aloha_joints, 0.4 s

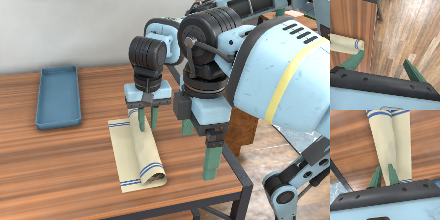R joints 93 20 -71 75 65 -92 139, 581 -119 70, 0 1 -100, 100 2 0, 20. L joints 111 32 -78 92 85 -99 59, 545 156 211, 0 0 -100, 0 100 0, 110. Torso joints 398. Base. Camera 712 555 572, -21 -81 -55, -97 24 3
[1.934, 0.551, -1.363, 1.601, 1.475, -1.719, 1.033, 1.00, 1.615, 0.349, -1.244, 1.303, 1.133, -1.608, 2.424, 0.18, 0.398, 0.000, 0.000, 0.000]

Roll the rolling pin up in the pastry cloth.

[1.934, 0.549, -1.363, 1.598, 1.475, -1.720, 1.033, 1.00, 1.603, 0.374, -1.238, 1.344, 1.131, -1.614, 2.458, 0.18, 0.398, 0.003, -0.007, 0.019]
